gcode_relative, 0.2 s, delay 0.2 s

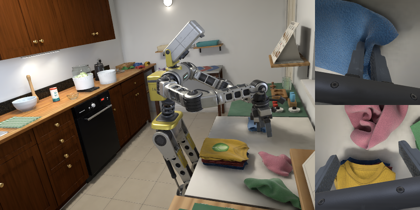R 559 -321 982, 14 3 -99, 25 -97 0, 95. L 533 31 817, 1 21 -98, -4 -98 -21, 12. Base. Camera 519 -1425 1501, -38 87 -31, 92 36 -14

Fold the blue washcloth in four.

T2 G91 G1 X-0.3 Y0.5 Z1.8 A-0.2 B0.2 C-0.1 S5.9
